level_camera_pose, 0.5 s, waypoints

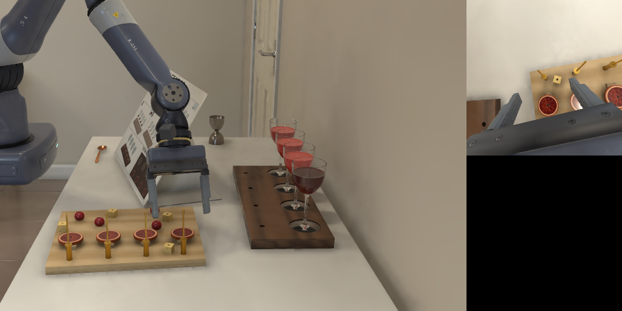R -88 437 1003, 14 87 -48, -96 1 -27, 88. Base. Camera 1348, 1 31 95, 100 -3 0
R478609501514587452404501473088 B500500500

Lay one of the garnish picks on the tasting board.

R479614494514587452403501474038
